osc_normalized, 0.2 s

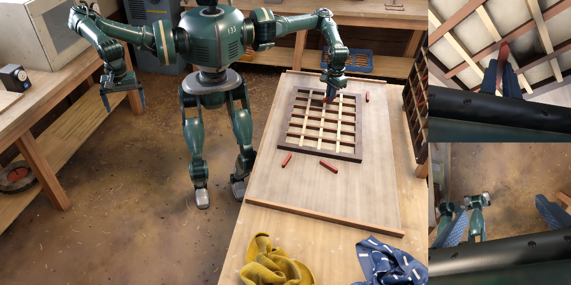R 370 -387 1071, 0 0 -100, 0 -100 0, 110. L 268 472 882, 0 1 -100, -96 -26 0, 11. Base. Camera 1356 -236 1715, -74 12 -67, 20 98 -5

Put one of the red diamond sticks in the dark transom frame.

[0.000, 0.000, 0.000, 0.000, 0.000, 0.000, -1.00, 0.077, -0.228, -0.047, 0.000, 0.000, 0.000, 1.00, 0.000, 0.000, 0.000]
